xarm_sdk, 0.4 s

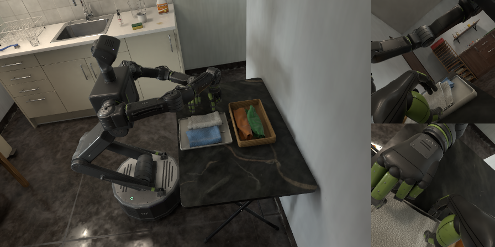R 546 16 58, 0 -57 -82, 0 82 -57, 35, tips 15 22 124, 23 71 126, 6 72 126, -10 40 66, -22 39 60. L 422 21 53, 0 -72 -69, 0 69 -72, 35, tips 15 -22 124, 24 -72 125, 7 -72 125, -10 -40 66, -22 -39 59. Base. Camera 525 -1177 1029, -10 74 -66, 99 0 -15
right.set_servo_cartesian([546.0, 16.1, 57.7, -145.3, -0.1, 179.7])
right.set_gripper_position(310)
right.move_thumb(14.6, 21.8, 124.4)
right.move_index(23.5, 71.4, 125.8)
right.move_middle(6.1, 72.1, 125.5)
right.move_ring(-10.2, 39.9, 65.8)
right.move_little(-21.6, 38.6, 59.8)
left.set_servo_cartesian([421.8, 21.0, 53.2, -133.6, -0.2, 179.9])
left.set_gripper_position(312)
left.move_thumb(14.9, -21.6, 124.2)
left.move_index(23.5, -71.6, 125.4)
left.move_middle(6.7, -72.0, 125.0)
left.move_ring(-9.9, -40.2, 66.0)
left.move_little(-21.7, -39.1, 59.1)
base.move(0.0, 0.0, 0.0)

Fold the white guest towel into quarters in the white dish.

right.set_servo_cartesian([546.3, 29.2, 80.1, -145.3, -0.1, 179.7])
right.move_thumb(14.7, 21.5, 124.5)
right.move_index(23.5, 71.5, 125.7)
right.move_middle(6.1, 72.2, 125.5)
right.move_ring(-10.3, 39.9, 65.8)
right.move_little(-21.0, 38.7, 59.1)
left.set_servo_cartesian([420.0, 42.3, 71.0, -133.6, -0.3, 179.9])
left.set_gripper_position(314)
left.move_thumb(15.0, -21.3, 124.2)
left.move_index(23.5, -72.3, 125.4)
left.move_middle(6.7, -72.1, 125.0)
left.move_ring(-9.9, -40.7, 65.3)
left.move_little(-21.2, -39.3, 58.5)
base.move(0.0, -0.2, 0.0)
